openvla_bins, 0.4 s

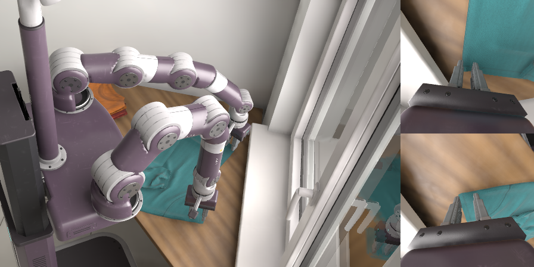R -8 259 1827, -12 64 76, -98 -19 0, 30. L 108 37 2028, -12 64 76, -79 -53 32, 21. Base. Camera 1604, 12 -64 -76

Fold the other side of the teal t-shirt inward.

127 137 139 128 128 128 82 127 138 140 128 128 128 57 128 128 128
